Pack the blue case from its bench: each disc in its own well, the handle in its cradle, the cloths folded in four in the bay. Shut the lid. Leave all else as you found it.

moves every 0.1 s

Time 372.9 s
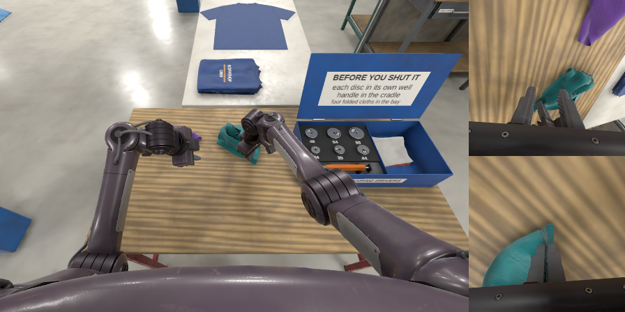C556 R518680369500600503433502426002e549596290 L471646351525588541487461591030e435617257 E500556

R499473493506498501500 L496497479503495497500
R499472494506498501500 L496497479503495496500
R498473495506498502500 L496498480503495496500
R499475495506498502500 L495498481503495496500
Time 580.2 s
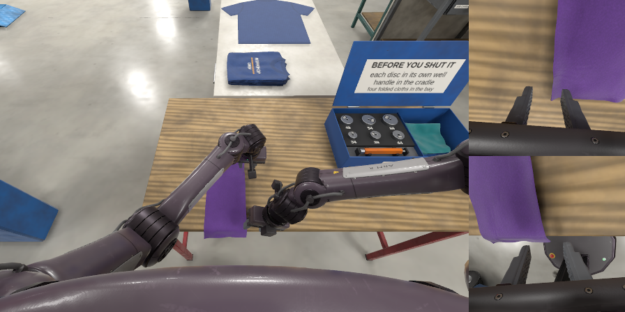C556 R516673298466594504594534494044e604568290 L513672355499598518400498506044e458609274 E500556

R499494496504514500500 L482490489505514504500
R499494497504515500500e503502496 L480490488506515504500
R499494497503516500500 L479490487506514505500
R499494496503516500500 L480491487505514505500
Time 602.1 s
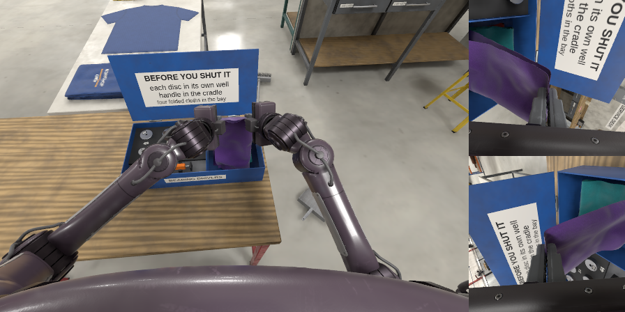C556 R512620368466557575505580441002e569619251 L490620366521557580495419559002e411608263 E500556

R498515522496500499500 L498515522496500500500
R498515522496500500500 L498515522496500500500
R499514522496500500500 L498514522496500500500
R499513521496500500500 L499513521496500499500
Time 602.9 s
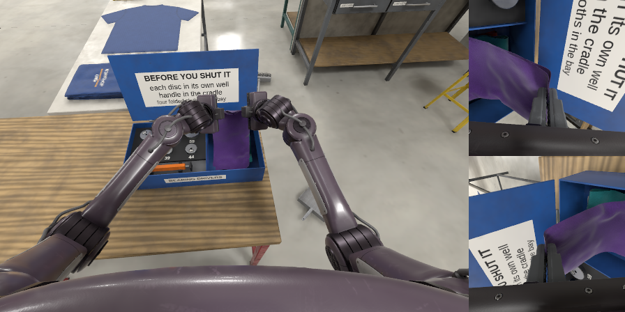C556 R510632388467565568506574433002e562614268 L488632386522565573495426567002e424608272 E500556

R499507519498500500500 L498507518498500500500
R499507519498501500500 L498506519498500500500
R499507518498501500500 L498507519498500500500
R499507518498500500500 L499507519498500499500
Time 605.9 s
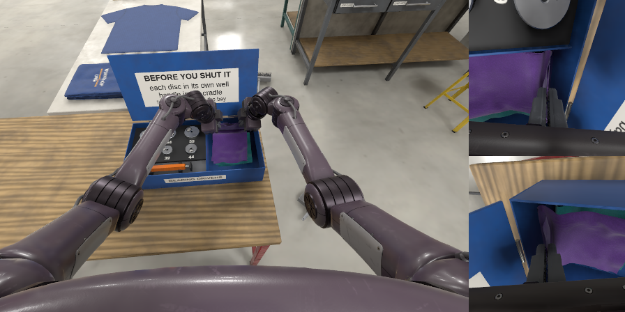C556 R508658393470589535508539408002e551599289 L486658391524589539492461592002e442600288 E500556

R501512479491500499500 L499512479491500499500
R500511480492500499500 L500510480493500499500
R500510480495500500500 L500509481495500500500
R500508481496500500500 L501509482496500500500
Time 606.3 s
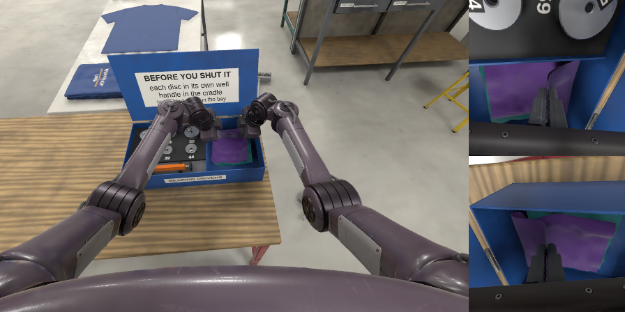C556 R508664384470592525508528404002e550601286 L486663383525592530492472596002e443602286 E500556

R501508481496500500500 L500508481495500500500
R500508481496500500500 L500508481495500499500
R500508481495500500500 L501508481496500499500
R500507481495500499500 L500508481496500500500
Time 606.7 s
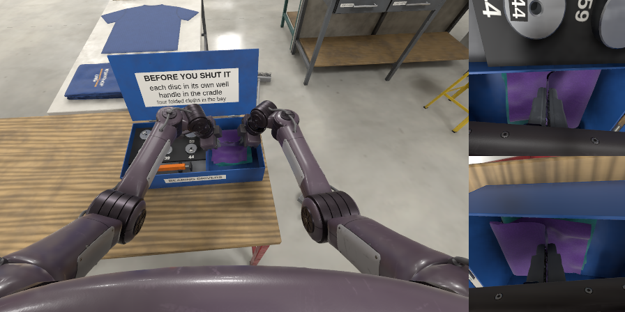C556 R508667377471594519508522403002e550604283 L486668375526594523492478597002e443605283 E500556

R500508481496500499500 L500508481496500500500
R501508482496500500500 L500507483496500500500e504504495
R501506485497500500500 L500506485496500500500
R501503491498499500500 L501503491
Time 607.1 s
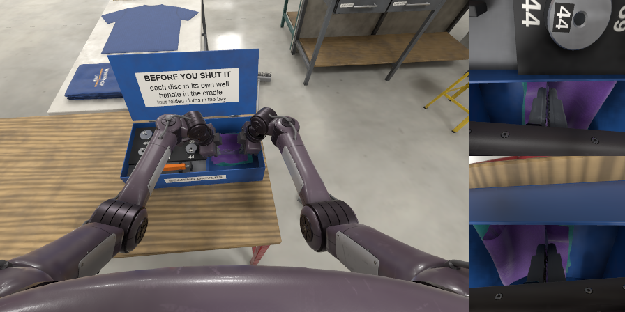C556 R509671370471595514508516402002e549607279 L486671368526595518491484598002e444607279 E500556

hold
R500499499 L500499499
hold
hold
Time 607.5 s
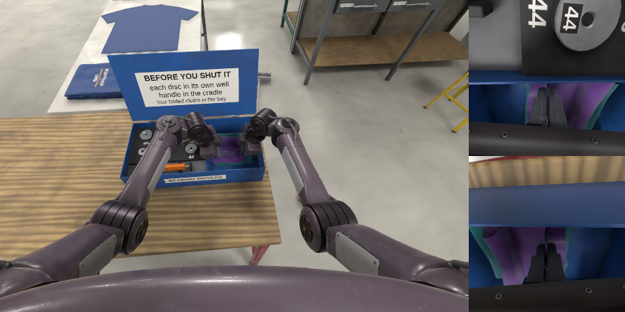C556 R509671369471595512509516402002e549607279 L486671368526595517492484598002e444607279 E500556

hold
R500498498 L500498498
L500498497
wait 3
R500499498500500500528 L500499499500500500528
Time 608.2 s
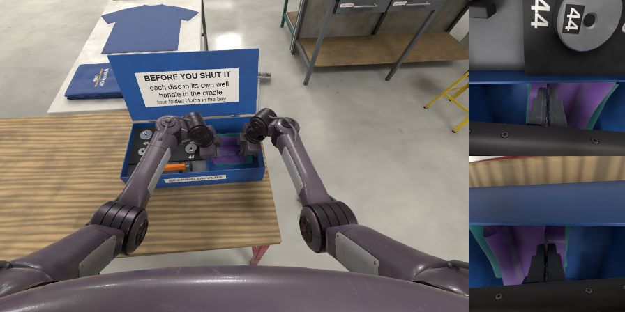C556 R508671369471595512509516402002e549607279 L486671367526595517492484598002e443608279 E500556

hold
hold
hold
hold
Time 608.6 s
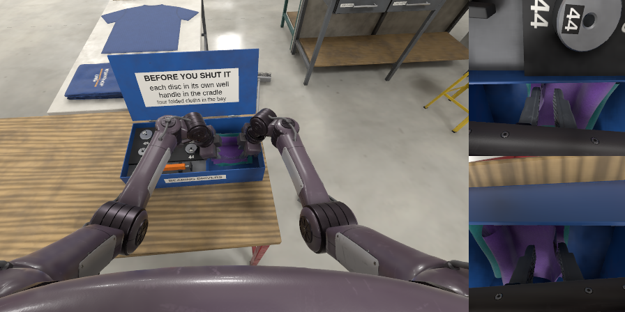C556 R508671369471595512509515402030e549607279 L486671367526595517492484598024e443608279 E500556

hold
hold
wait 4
Re507494509
Re513490514
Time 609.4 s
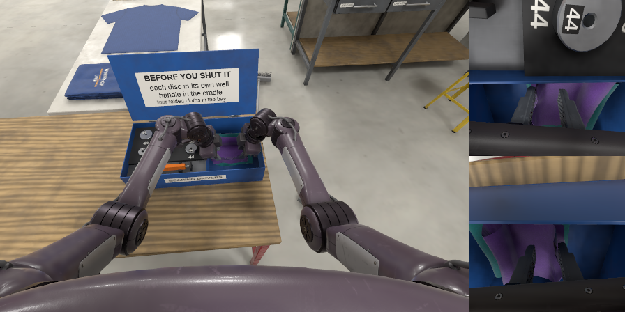C556 R508671369471595513509516402030e550606280 L486671367526595517492484598030e444608279 E500556

R502499499e514489516
Re513488516
R500499498500500500500e512487516
Re511486515
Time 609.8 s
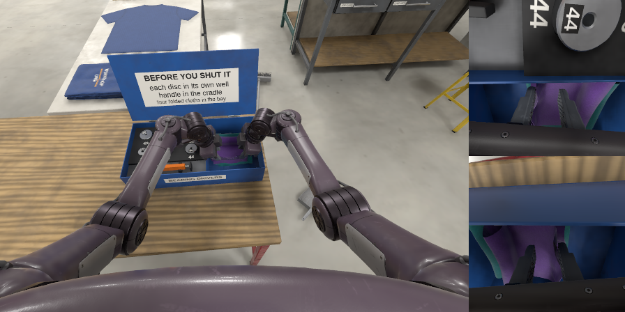C556 R508671369471595513509516402030e556602285 L486671367526595517492484598030e443608279 E500556

Re510485515
R501498499e509484515
Re508484515
Re507484514
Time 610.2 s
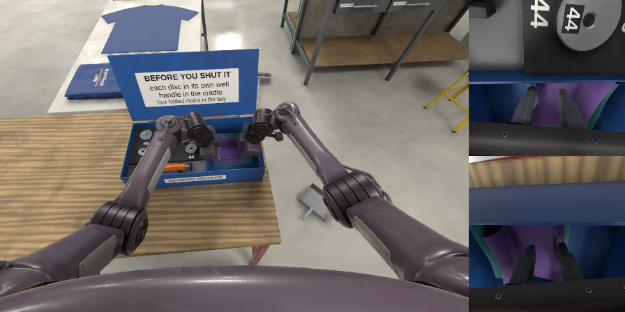C556 R508671369471595513508516402030e561597291 L486671367526595517492484598030e443608279 E500556

Re505484513
Re504484512
Re503484512
Re502484511
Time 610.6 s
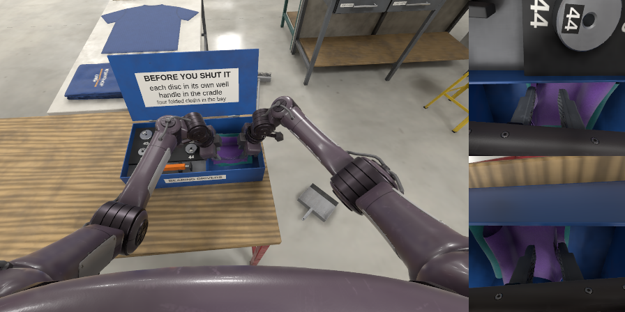C556 R508671369471595513508516402030e565591295 L486671367526595517492484598030e443608279 E500556

Re501484511
R500495498 L500496498
R500490496e503493504 L500490497
R500486495e505494503 L501486496
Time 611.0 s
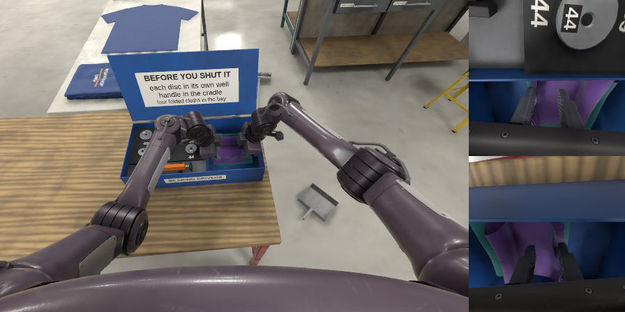C556 R508670369471595513508516402030e568587297 L486669367526595517491484598030e444608278 E500556

R501484495 L501485495
R500482495 L501483495
R500479496 L501479496
R501477495501500500500e508492502 L499477496501500500500
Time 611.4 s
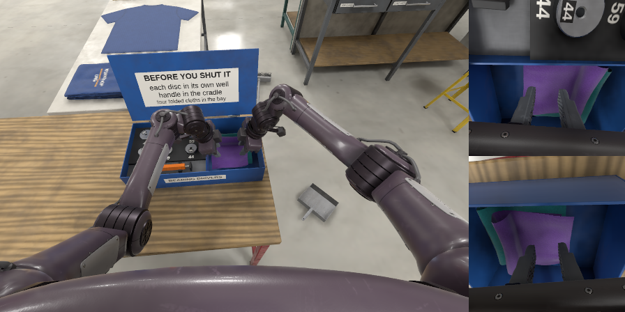C556 R508662367471595513508516402030e571586298 L486662366526595518491484598030e446608278 E500556

R504476494 L497475494e511500499
R508476492503500500500 L492476490504501500500e515506490
R513477490508500501500 L485477487508501501500e514512479
R518479487510500501500 L478478484510500501500e512514472
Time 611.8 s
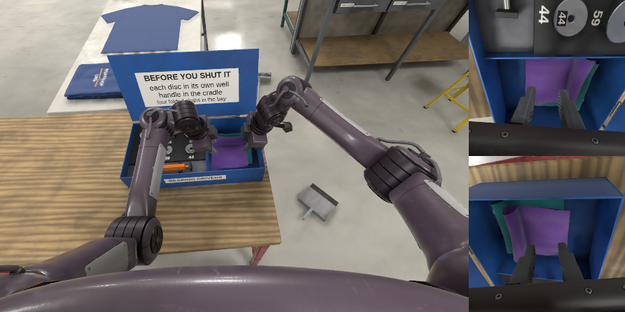C556 R512652364471594519508523403030e581586294 L482652362526594524492477597030e452612271 E500556

R521480485511500501500 L475479482510500501500e512513470
R519483488510500501500 L476483484509500501500e508510475
R514488491507500501500 L481488488507500501500
R508493495504500500500 L488493493504500500500
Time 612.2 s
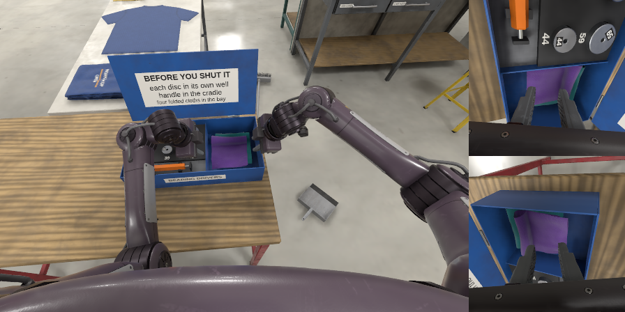C556 R520644360470590533508536407030e595587287 L472645357524590537492464593030e456617261 E500556

L494497498502500500500
hold
hold
hold
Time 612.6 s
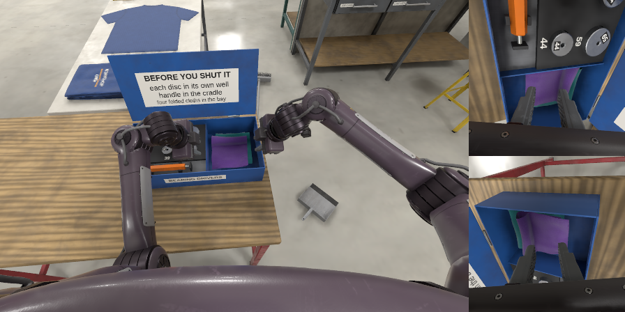C556 R521644360470589534508537408030e597587285 L471644356524589538492462592030e456617259 E500556

R503498494503500501500 L498493503502499501525
R506498491505500501500 L496486510505499502500e488501502
R509499487508500501500 L493478517509498503500e478501504
R511498483512500501500 L490473523511498505500e464499509
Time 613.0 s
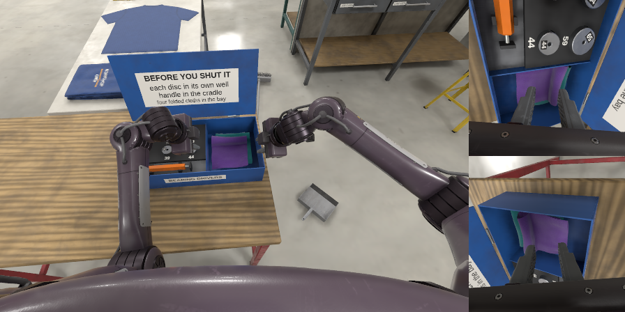C556 R523644357469586540507544411030e602588280 L470639361521587545492456589030e451618259 E500556

R514498480514500501500 L488468527513497506500
R514498479514500501500 L488465530514497506521
R514499478514499501500 L488465531514497505500
R514500478515499501500 L488466532512497505500
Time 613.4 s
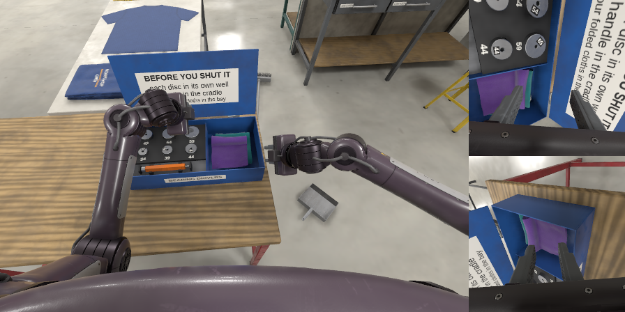C556 R530643348468575557507562422030e616585264 L465624374511577562493438578064e433614266 E500556

R514502479515500502500 L490470531507497504500
R514503478515500502500 L491473532503497503500
R514504478515500501500 L492475532501498503500
R514504479515500501500 L493475532500498503500
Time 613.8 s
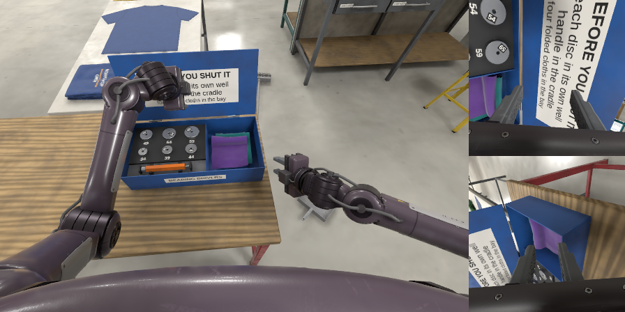C556 R536644339466561572506578437030e624580250 L460612389504574567494433574064e430606279 E500556

R514505478515500502500 L492475532500497503500
R514505478515500502500 L492475531500497503500
R513505478514501501500 L491475530500497503500
R512504480513501501500 L492477528500498503500
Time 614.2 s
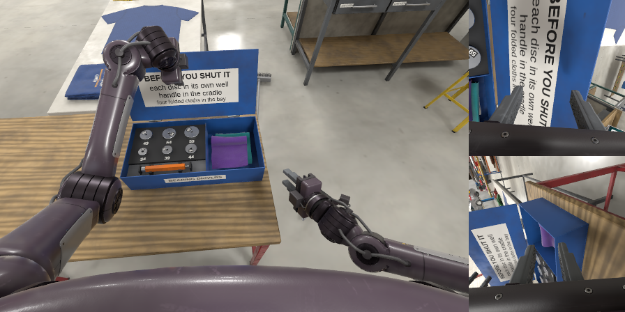C556 R542646329465543583504589455030e625579242 L457602404497575567494433574064e431594292 E500556

R509503484511500501500 L494482521500498502500
R506502489508500500500 L496488514
R503501493504500500500 L498494506
L499497501501500501500
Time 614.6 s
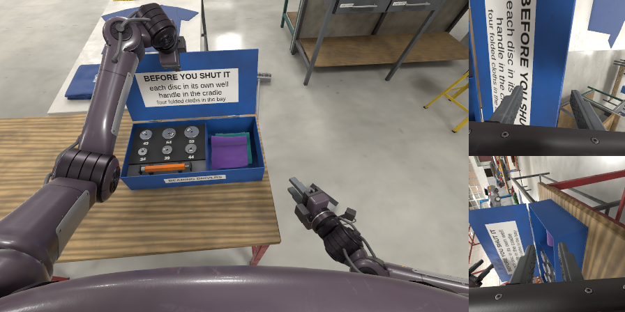C556 R546648324465533588503594466030e625580239 L456597411495575566493434574064e432587298 E500556

hold
hold
hold
hold
R498499500 L498500498
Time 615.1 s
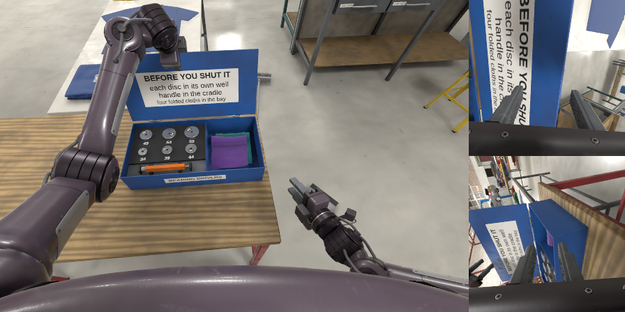C556 R546648324465533588503594466030e625580239 L456596411494574567494433574064e432587298 E500556

R498500500
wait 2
R499499499
hold
L499502501
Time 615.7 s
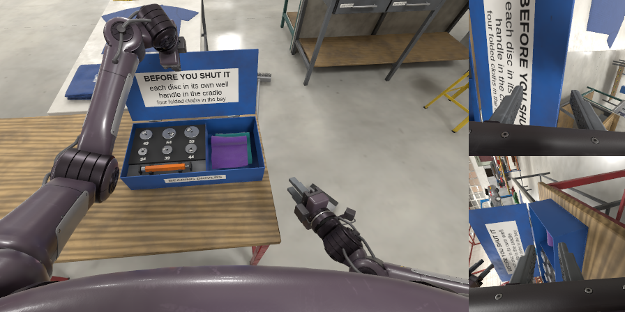C556 R545648325465533588503594466030e625580239 L456597411494574567494433574064e432587297 E500556

L498506505
L498509508
L498510509
L498510508500500499497
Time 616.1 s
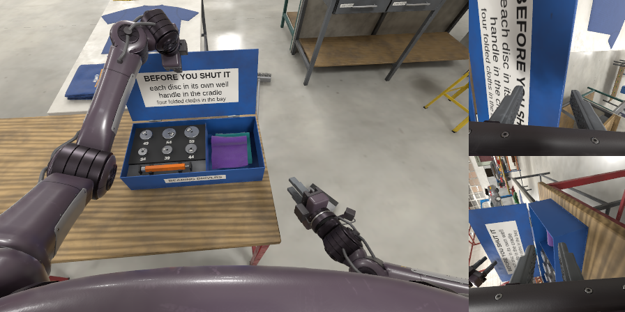C556 R545648325465533588503594466030e625580239 L455601416494574567494433574064e431585299 E500556

L498509507500500499497
L499507506
L499505505500500500494
L499502502
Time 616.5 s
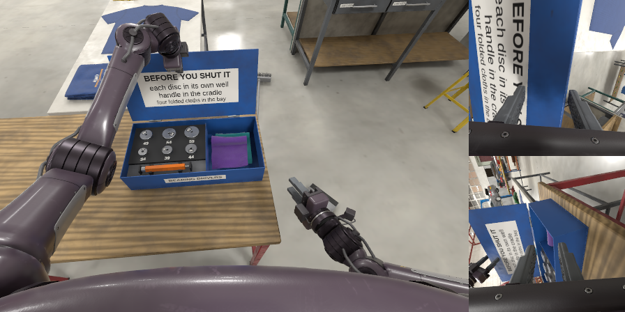C556 R545648324465533588503594466030e625580239 L455604419495575566494433574058e431583300 E500556

L499500500501500500500
hold
hold
L499499498500500500492
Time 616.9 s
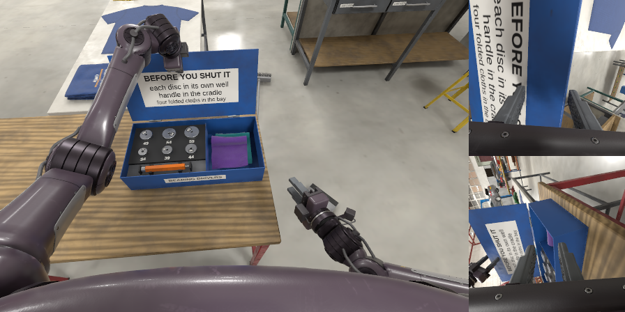C556 R545648324465533588503594466030e625580239 L455604419494574567494433574051e431583300 E500556

hold
hold
hold
L500498498500500500493
L500498497
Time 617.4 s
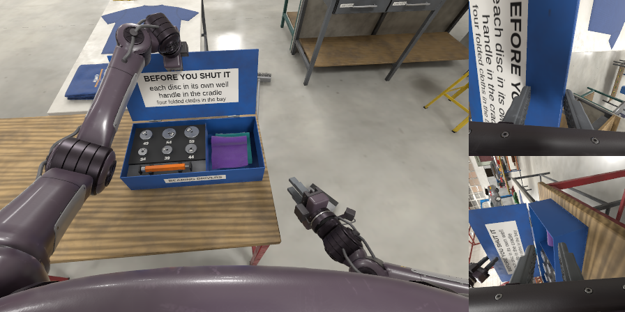C556 R545648324465533588503594466030e625580239 L455604419494574567494433574043e431583300 E500556

L500499495
L500498493
L500497490501500500495
L500496487
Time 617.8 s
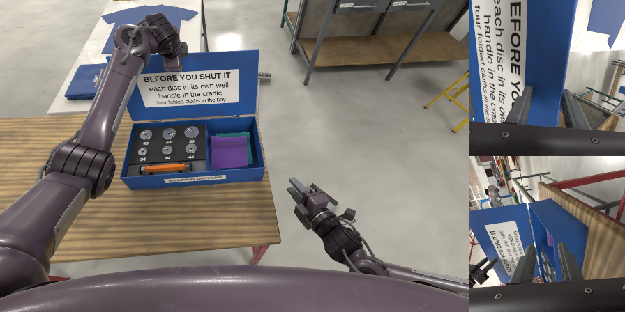C556 R545648324465533588503594466030e625580239 L455603416494573568494432573039e431584299 E500556

L500497483501500500495
L501496481
L501498480501500500496
L501498479
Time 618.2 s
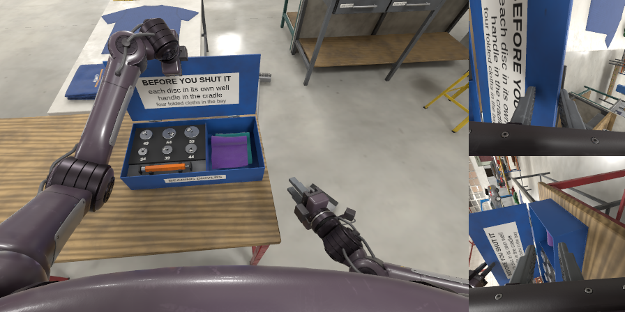C556 R545648325465533588503594466030e625580239 L456601409494572569494430572031e429590295 E500556

L500499477501500500496
L501499475502500500500
L501500474502500500497
L501500474502500500500
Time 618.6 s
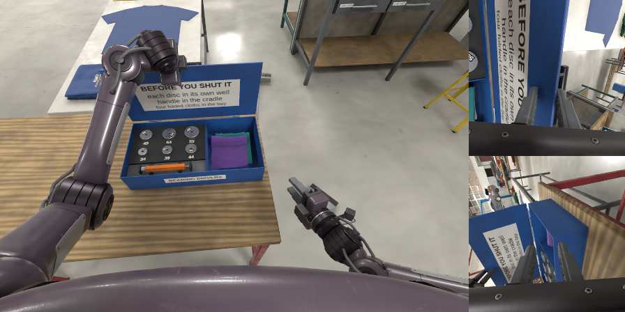C556 R545648325465533588503594466030e625580239 L457601398494570571494428570024e427597288 E500556

L501501474502500500500
L501502473502500500500
L501504472502500500500
L501505473502500500500
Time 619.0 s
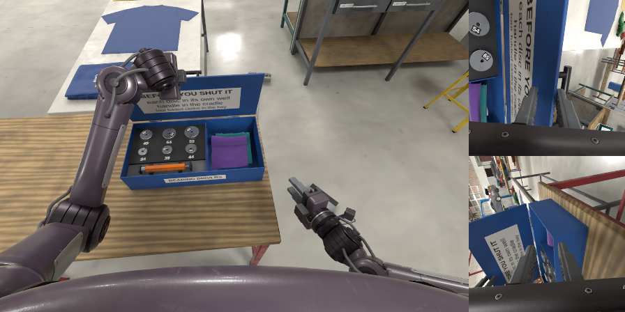C556 R545648325465533588503594466030e625580239 L458602387494567574494426567024e425604279 E500556

L501506474502500500500
L501507475502500500500
L501508476502500500500
L501510477502500500500
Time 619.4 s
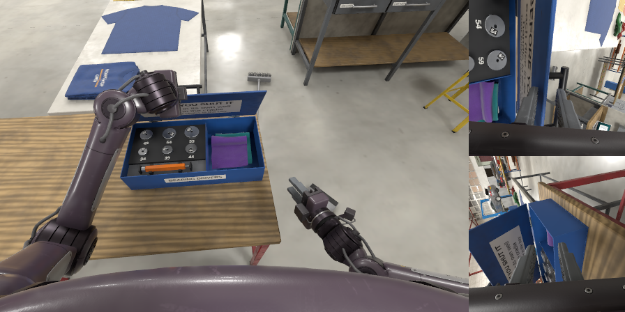C556 R545648325465533588503594466030e625581239 L458606376494565576494424565024e419608270 E500556

L501511477502500500500
L501513477502500500500
L501515477503500501500
L501516478503500501500
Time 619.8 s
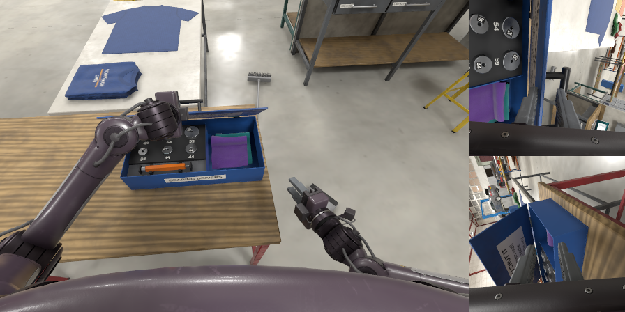C556 R545648325465533588503594466030e625581240 L459613366493562578495422562024e406605263 E500556

L501517479502500500500
L502518481502500500500
L502519481503500500500
L501521482503500500500
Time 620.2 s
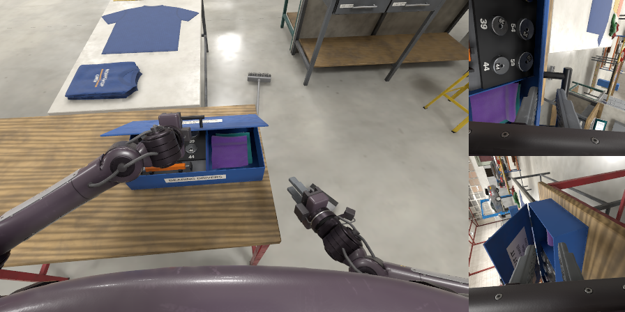C556 R546648325465533588503594466030e625581240 L460621358493559580495420559024e391592262 E500556

L501522483502500500500
L501524485502501500500
L501524488502501500500
L501524490501500500500
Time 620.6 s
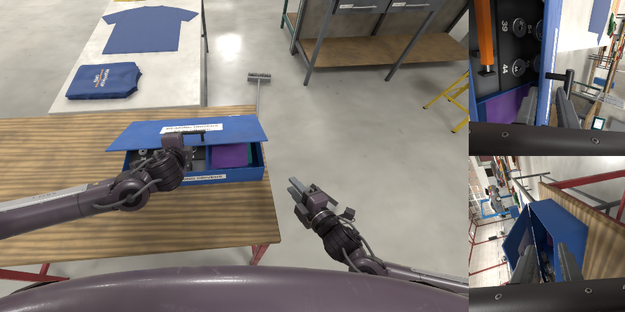C556 R545648325465533588503594466030e625581240 L461631352494557582495418557024e386580268 E500556

L501523491501500500500
L501522493502500501500
L501520493
L501518494502500500500
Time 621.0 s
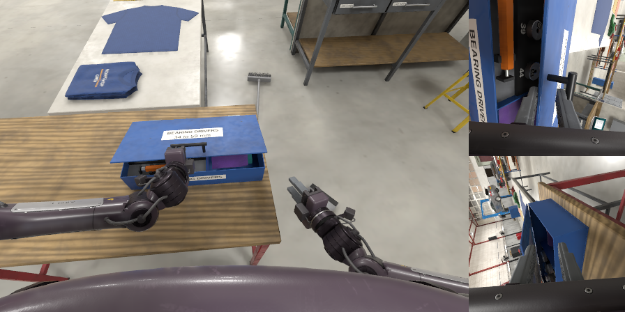C556 R545648325465533588503594466030e625581240 L461641348493555583496417555024e388580272 E500556

L501516495502500500500
L501514496502500500500
L501512496
L501510497501500500500
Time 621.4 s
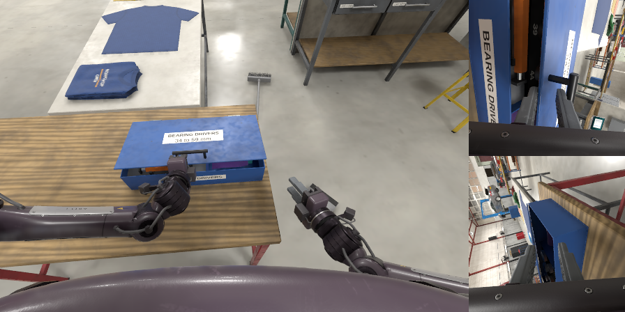C556 R545648325465533588503594466030e625581240 L461648346493553584495415553024e392583274 E500556

L501506497
L501501498
hold
hold
L501502498
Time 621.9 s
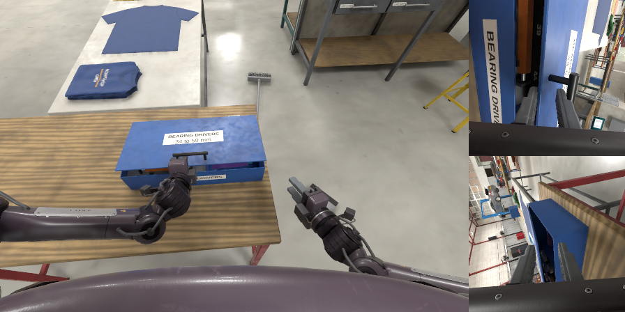C556 R546648325465533588503594466030e625581240 L461649346493553584496415553024e393584274 E500556

L501505497
L500507496
L500506496
L500505496
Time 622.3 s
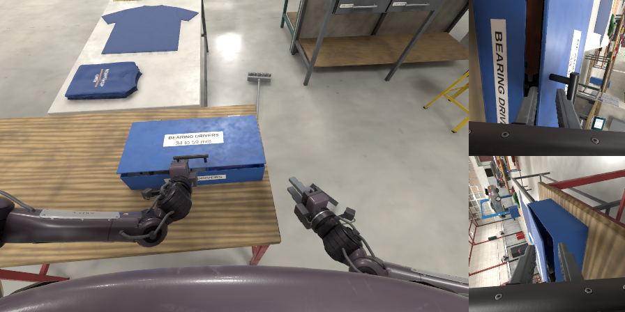C556 R545648325465533588503594466030e625581239 L461653345493553584496415553024e394585274 E500556

L500504496
L500503496
L500502496
L500502496
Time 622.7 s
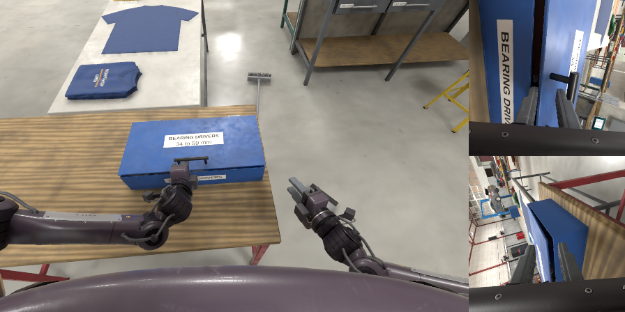C556 R545648325465533588503594466030e625581239 L461654344493553585495415553024e394586274 E500556

L500502495
L500503495
L500505494
L500506493
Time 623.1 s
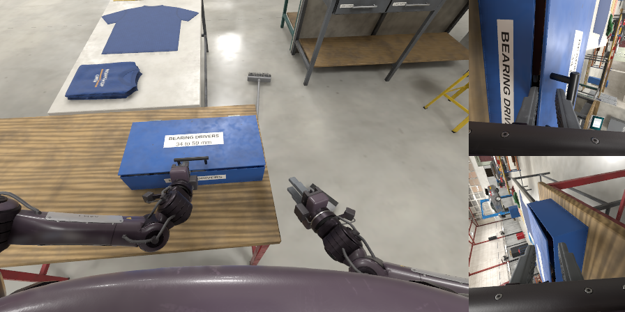C556 R545648325465533588503594466030e625581240 L461655344493552585495414551023e395587274 E500556

L500507493
L500507492
L500508491
L501508490
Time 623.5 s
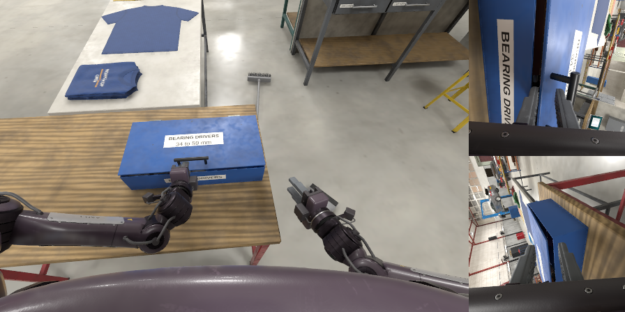C556 R545648325465533588503594466030e625581240 L461655344493551586495414550022e395587274 E500556

L501508488
L501508486
L501507484
L502506479
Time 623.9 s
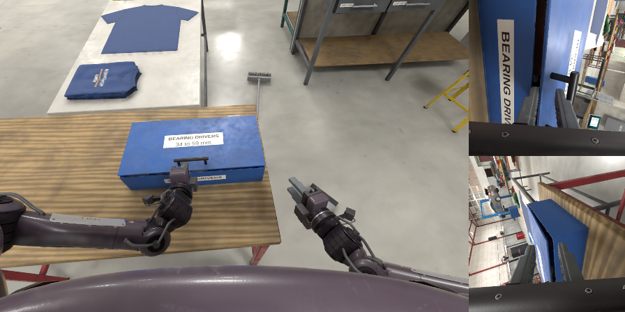C556 R545648324465533588503594466030e625581239 L461654342493550586495413550022e396588274 E500556

L502504476
L501499485
hold
hold
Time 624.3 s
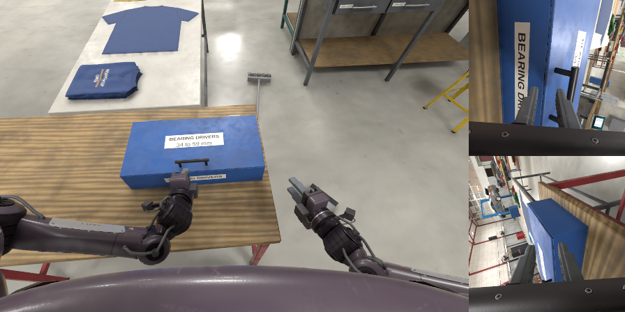C556 R545648325465533588503594466030e625581240 L462655338493553585496415553024e396589275 E500556

hold
hold
hold
R499499498500500500530 L499496492501500500521
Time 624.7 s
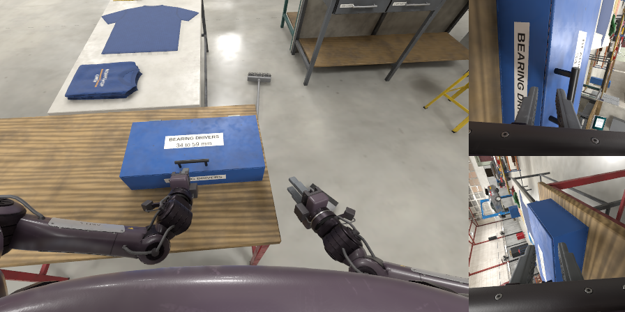C556 R545648325465533588503594466030e625581239 L462655337493553585495415553024e396588274 E500556

L499493487
L499491482500500500500
L498489478500500500536
L496488475500501499500e494506485
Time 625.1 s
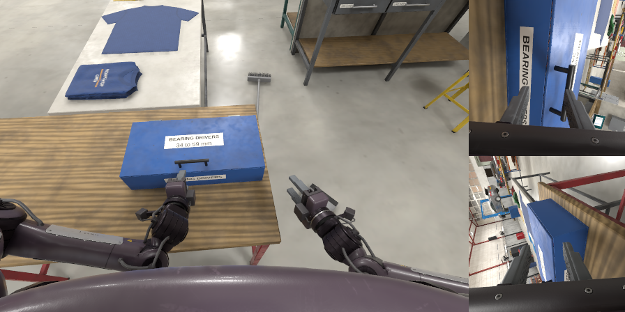C556 R545648325465533588503594466050e625581240 L461651329494553585496415553054e395589273 E500556

L493487474500502499500e487505474
L490486472500502499500e483501469
L489486472501503498500e481495468
L489487473501504497500e479489468
